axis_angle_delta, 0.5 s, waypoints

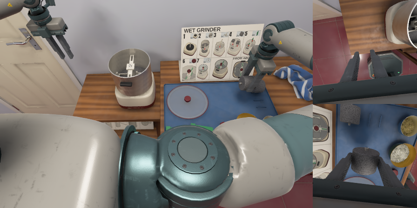R 536 -596 154, 0 0 -100, -100 0 0, 69. L 624 248 285, 0 0 -100, 0 -100 0, 30. Base. Camera 26 -210 767, 55 6 -83, 1 -100 -6

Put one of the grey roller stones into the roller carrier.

right position: 4.6 21.1 4.9; rotation: 0.75 0.02 0.66 0.4; gripper: 5.9
left position: -0.1 0.0 0.0; rotation: -0.27 -0.96 -0.06 0.1
base: 0.0 0.0 0.0
